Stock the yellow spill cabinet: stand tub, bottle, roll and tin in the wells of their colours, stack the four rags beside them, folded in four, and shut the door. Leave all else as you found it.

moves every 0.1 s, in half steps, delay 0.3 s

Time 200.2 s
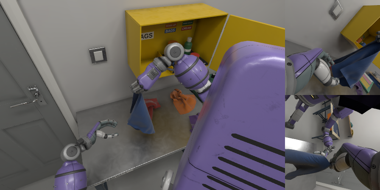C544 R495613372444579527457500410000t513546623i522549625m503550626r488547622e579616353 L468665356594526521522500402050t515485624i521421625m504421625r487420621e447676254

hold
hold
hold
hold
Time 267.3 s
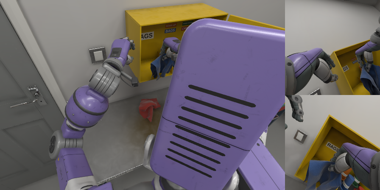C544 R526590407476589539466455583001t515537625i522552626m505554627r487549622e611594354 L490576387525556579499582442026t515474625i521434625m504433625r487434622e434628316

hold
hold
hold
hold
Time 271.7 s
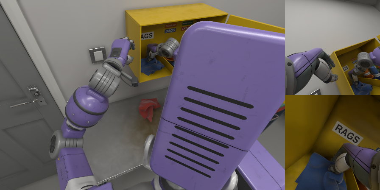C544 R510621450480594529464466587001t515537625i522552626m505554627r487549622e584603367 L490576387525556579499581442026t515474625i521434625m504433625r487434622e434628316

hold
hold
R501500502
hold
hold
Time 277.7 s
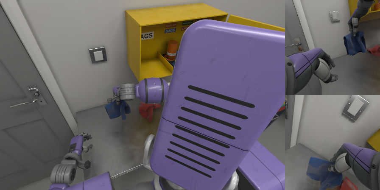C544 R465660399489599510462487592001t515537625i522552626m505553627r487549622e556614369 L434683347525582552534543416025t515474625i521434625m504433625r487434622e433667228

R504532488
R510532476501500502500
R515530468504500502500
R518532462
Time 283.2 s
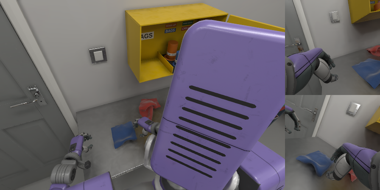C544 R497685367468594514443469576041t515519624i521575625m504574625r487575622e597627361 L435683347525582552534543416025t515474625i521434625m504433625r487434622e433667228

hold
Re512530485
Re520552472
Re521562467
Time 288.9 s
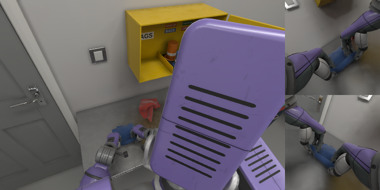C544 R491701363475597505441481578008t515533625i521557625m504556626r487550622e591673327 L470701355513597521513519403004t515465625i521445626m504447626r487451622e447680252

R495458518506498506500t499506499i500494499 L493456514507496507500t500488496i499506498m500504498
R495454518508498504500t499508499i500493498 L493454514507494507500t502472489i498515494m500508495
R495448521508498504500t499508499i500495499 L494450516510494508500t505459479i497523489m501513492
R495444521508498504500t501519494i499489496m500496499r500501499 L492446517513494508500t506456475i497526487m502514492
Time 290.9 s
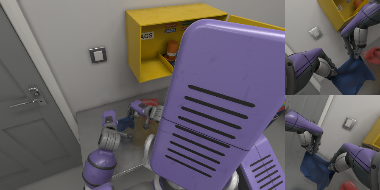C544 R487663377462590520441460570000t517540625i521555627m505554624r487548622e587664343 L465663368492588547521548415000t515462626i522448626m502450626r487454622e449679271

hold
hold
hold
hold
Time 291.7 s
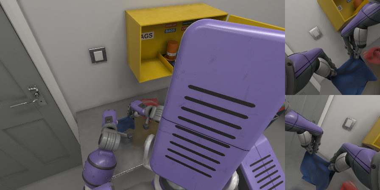C544 R487663377462590520441460570000t517540625i521555627m505554624r487548622e587664343 L465663368492588547521548415000t515462626i522448626m502450626r487454622e449679271

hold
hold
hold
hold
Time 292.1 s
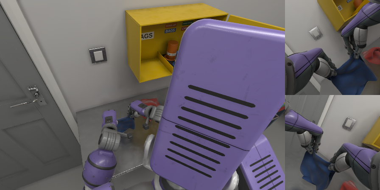C544 R487663377462590520441460570000t517540625i521555627m505554624r487548622e587664343 L465663368492588547521548415000t515462626i522448626m502450626r487454622e449679271

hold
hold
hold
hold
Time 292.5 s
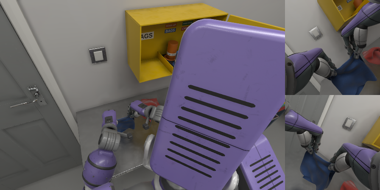C544 R487663377462590520441460570000t517540625i521555627m505554624r487548622e587664343 L465663368492588547521548415000t515462626i522448626m502450626r487454622e449679271

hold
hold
B499497500
B496491500
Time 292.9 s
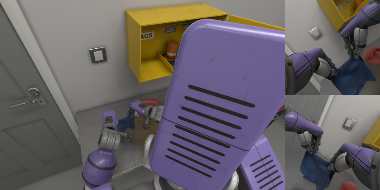C544 R487663377462590520441460570000t517540625i521555627m505554624r487548622e587664343 L465663368492588547521548415000t515462626i522448626m502450626r487454622e449679271

B493483500
B489476500
B487470499
B486467499
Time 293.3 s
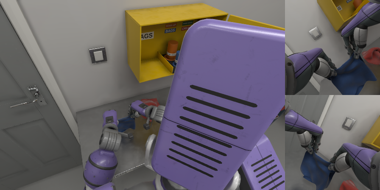C544 R488663377462590520441460570000t517540625i521555627m505554624r487548622e588664343 L467663368492588547521548415000t515462626i522448626m502450626r487454622e450679271

B486466499
B487468500
B488472500
B491478500
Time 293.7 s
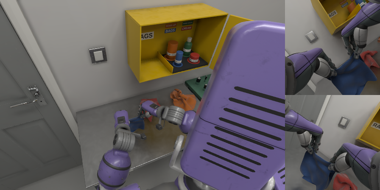C544 R505663377462590520441460570000t517540625i521555627m505554624r487548622e605664342 L483663368492588547520548415000t515462626i522448626m502450626r487454622e467679271

B494486500
R498502501 B498494500
hold
hold
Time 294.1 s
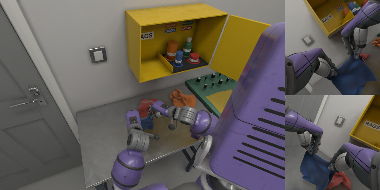C544 R515663377462590520441459570000t517540625i521555627m505554624r487548622e615664342 L494663368492588547520548415000t515462626i522448626m502450626r487454622e477679271

hold
hold
hold
hold
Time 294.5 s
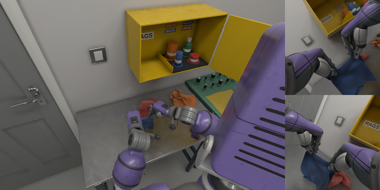C544 R515663377462590520441460570000t517540625i521555627m505554624r487548622e615664342 L493663368492588547521548415000t515462626i522448626m502450626r487454622e477679271

R500500500 L500500500
hold
hold
hold
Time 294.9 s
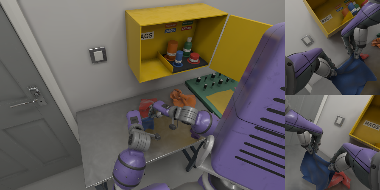C544 R515663377462590520441460570000t517540625i521555627m505554624r487548622e615664342 L493663368492588547520548415000t515462626i522448626m502450626r487454622e477679271

hold
hold
hold
hold
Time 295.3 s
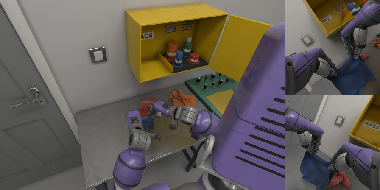C544 R515663377462590520441460570000t516540625i521555627m505554624r487548622e615664342 L493663368492588547520548415000t515462626i522448626m502450626r487454622e477679271

R511466512507498503500 L509468511509498503500
R521434524512496507500 L520434523516494506500
R528414532516496509500 L527414530522492507500e521488563
R530414530516496506500 L527416530520494508500e499476566
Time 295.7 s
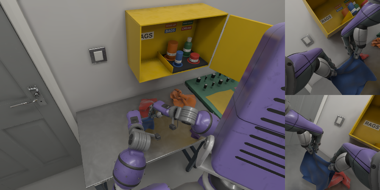C544 R515661378461590521441459569000t516540625i521555627m505554624r487548622e616663343 L494661369491587549520550416000t515462626i522448626m502450626r487454622e478679272

R527414530516496506500 L526418528521494510500e491468566
R526416528514496507500 L525418527521494510500e484460569
R527418530514496507500 L526418528522494507500e479452569
R527418530514496507500 L527420530521494505500e469440572
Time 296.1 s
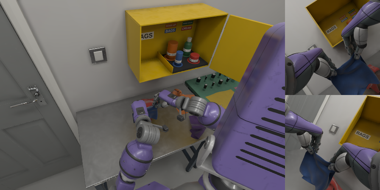C544 R521643384456585530441448562000t517540625i521555627m505554624r487548622e620655348 L499643375484578560521562425000t515462626i522448626m502450626r487454622e480675286

R528420532514498507500 L527424530519494507500e470430571
R530424530514498507500 L527426530517494508500e477430566
R530428530513498505500 L527428530516494506500e500440560
R531432532512498507500 L529430529515496504500e520454554
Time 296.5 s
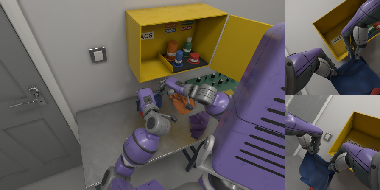C544 R526627390451579537443439555000t517540625i521555627m505554624r487548622e625647352 L505627381477568570521574435000t515462626i522448626m502450626r487454622e475663300

R532430534510498508500 L530430530515496504500e529460550
R531432532510498508500 L530434530513496505500
R533430531512500507500 L528432532513496505500
R533430531512500507500 L528432532513496505500
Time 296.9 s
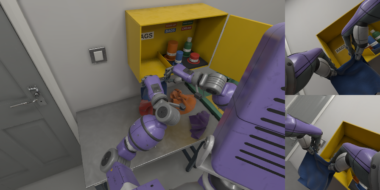C544 R532612397447574542445432549000t517540625i521555627m505554624r488548622e629641354 L511612388472559576520581445000t515462626i522448626m502450626r487454622e477653312

R531432532512500507500 L528434532513496505500
R530436530511498505500 L527436530513496505500e521446534
R522458522508500504500 L518458519509496503500e506456523
L506484508
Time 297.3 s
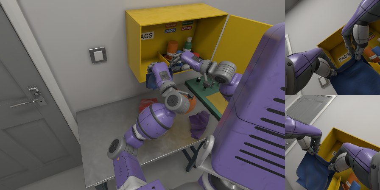C544 R538598403444568548448426543000t517540625i521555627m505554624r488548622e631634355 L517598394468551580518586453000t515462626i522448626m502450626r487454622e484644320

R499500503500500500500
hold
hold
hold
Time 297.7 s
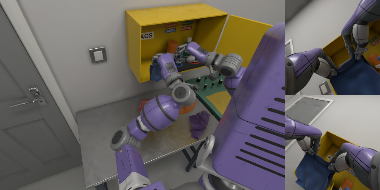C544 R541592406442565550449424540000t517540625i521555627m505554624r488548622e632632356 L519592397466547582518588457000t515462626i522448626m502450626r487454622e485639324

hold
hold
hold
hold
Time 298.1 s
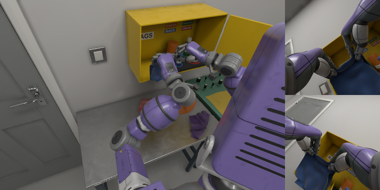C544 R541592406442565549449424540000t517540625i521555627m505554624r488548622e632632356 L519592397466547582518588457000t515462626i522448626m502450626r487454622e485639323

hold
hold
hold
hold
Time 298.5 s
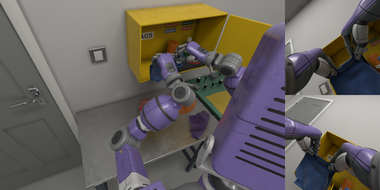C544 R541592406442565549449424540000t517540625i521555627m505554624r488548622e632632356 L519592397466547582518588457000t515462626i522448626m502450626r487454622e485639323

hold
hold
hold
hold
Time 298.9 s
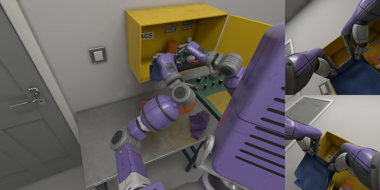C544 R541592406442565549449424540000t517540625i521555627m505554624r488548622e632632356 L519592397466547582518588457000t515462626i522448626m502450626r487454622e485639323

R489502527503500501500 L486502526503500501500
R479502551507500503500 L474500551507500503500
R471504565508500504500 L468502567507500503500
R471502568508502504500 L468502567507500503500
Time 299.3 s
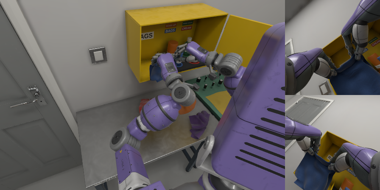C544 R540591407442565550449424539000t517540625i521555627m505554624r488548622e631632356 L519592398466546582517589458000t515462626i522448626m502451626r487454622e485639323

R473500567507502503500 L469502564508500502500e488488501
R475500563508500502500 L469502562509500503500
R473502564507500503500 L469502564
R475504563507502503500 L470504563504502502500
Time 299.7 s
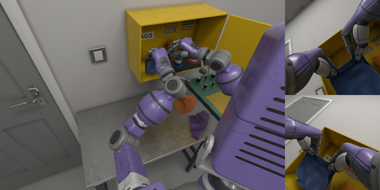C544 R535591421441560553451421536000t517540625i521555627m505554624r488548622e623633360 L513591411465541584516591462000t515462626i522448626m502451626r487454622e483637324

R475504560 L471504561504502502500
R477504559 L471504558504500502500
R476504557503500501500 L473504557e507476510
R477506559 L473506557503500501500e501466512
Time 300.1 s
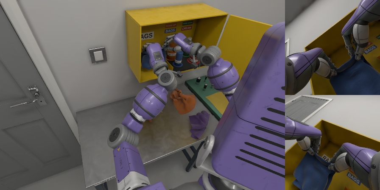C544 R529591433440557556452418532000t517541625i521555627m505554624r488548622e615631363 L508591424465537586514593466000t515462626i522448626m502451626r487454622e484634325

R476506557503500501500 L473506557e498458511
R476506554503502501500 L474508554e501456512
R479508551 L476508550e505456511
R483514543 L480512542e508464509
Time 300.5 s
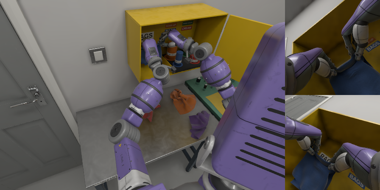C544 R525592445439557556452418531000t517541625i521555627m505554624r488548622e607627366 L503592436464535587513594467000t515462626i522448626m502451626r487454622e485627327

R490514531500500500500 L484516530499500498500e506474506
R492520520497500499500 L487520521496500498500e504484502
R497524509496500498500 L492524510e497494499
R500526500495502496500 L499524498493500497500e491500497
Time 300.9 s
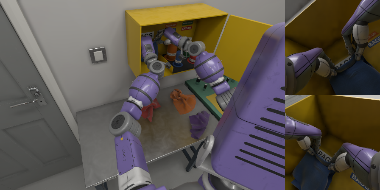C544 R521593453439556557452418531000t517541625i521555627m505554624r488548622e599623368 L500593444464535587513594468000t516462626i522448626m502451626r487454622e486619329

R505528489493502497500 L502528489492500496500e482504495
R508524483493500497500 L504526481492500496500e478508493
R510526476492500496500 L506526477492500496500
R511524473492500496500 L508524476491500497500
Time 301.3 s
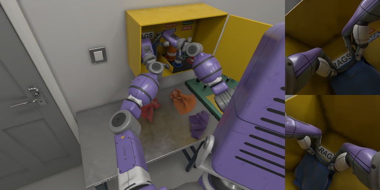C544 R521598454440559555452419534000t517541625i521555627m505554624r488548622e600625367 L499598444465539585515592464000t516462626i522448626m502451626r487454622e485619329

R511524473491500497500 L508524473491500497500
R513526472491500497500 L510526472491498497500
R513526472492500496500 L510528472491498497500
R513528472492500496500 L511528473491500497500
